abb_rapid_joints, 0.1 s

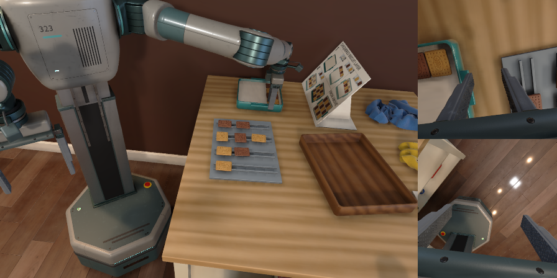R joints 87 40 -80 123 -87 98 -97, 496 -164 264, 0 0 -100, 0 -100 0, 128. L joints 88 28 110 98 93 68 108, 261 751 94, -5 4 -100, 82 -58 -6, 51. Torso joints 790. Base. Camera 1077 -31 774, -67 38 -64, 47 88 3
T_ROB_R: MoveAbsJ [87.1,40.2,-79.6,123.1,-87.3,98.4,-97.1], vmax, fine, tool0;
T_ROB_R: g_MoveTo 128.0;
T_ROB_L: MoveAbsJ [88.4,27.9,110.0,98.1,93.5,68.0,108.1], vmax, fine, tool0;
T_ROB_L: g_MoveTo 51.3;
Set_torso [790.4];
Set_base [0.0,0.0,0.0];

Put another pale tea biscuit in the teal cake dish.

T_ROB_R: MoveAbsJ [87.1,40.2,-79.6,123.2,-87.3,98.3,-97.1], vmax, fine, tool0;
T_ROB_L: MoveAbsJ [90.5,19.3,111.3,104.4,94.5,67.3,110.5], vmax, fine, tool0;
Set_base [0.0,0.1,0.0];
